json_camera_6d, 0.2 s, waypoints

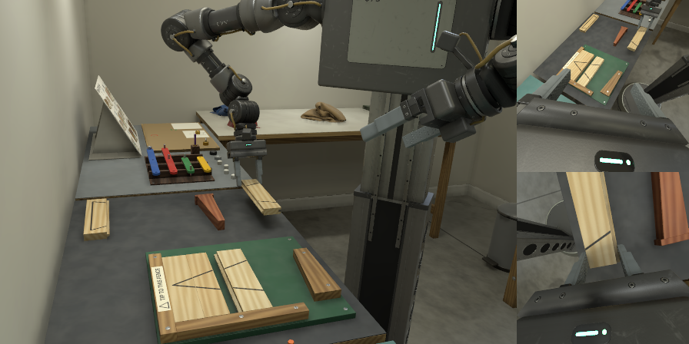R -27 28 1312, 8 100 -4, -95 6 -30, 52. L 206 -55 683, -64 36 68, 74 4 67, 110. Base. Camera 1361, 4 -95 -32
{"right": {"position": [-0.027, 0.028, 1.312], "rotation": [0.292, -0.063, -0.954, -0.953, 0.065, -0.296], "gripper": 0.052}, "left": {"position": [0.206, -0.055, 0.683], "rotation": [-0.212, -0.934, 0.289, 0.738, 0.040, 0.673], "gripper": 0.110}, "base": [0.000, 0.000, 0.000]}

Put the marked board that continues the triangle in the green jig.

{"right": {"position": [-0.051, 0.034, 1.264], "rotation": [0.290, -0.068, -0.954, -0.953, 0.064, -0.295], "gripper": 0.042}, "left": {"position": [0.206, -0.055, 0.683], "rotation": [-0.212, -0.934, 0.288, 0.739, 0.040, 0.673], "gripper": 0.110}, "base": [0.000, 0.000, 0.000]}
